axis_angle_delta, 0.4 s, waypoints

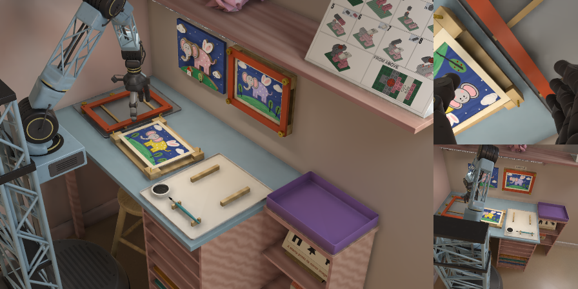R 575 161 109, 0 -1 -100, 70 72 0, 140, tips 0 -83 176, 30 80 178, 0 80 178, -30 81 178. Base. Camera -567 -1776 1482, 52 63 -58, 77 -64 0

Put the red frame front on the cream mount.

position: 1.8 9.2 -0.3; rotation: 0.02 0.01 1.00 24.4; gripper: 13.9; thumb: 0.0 0.0 0.0; index: 0.0 0.0 0.0; middle: 0.0 -0.1 0.0; ring: 0.0 0.0 0.0
base: 0.0 0.0 0.0
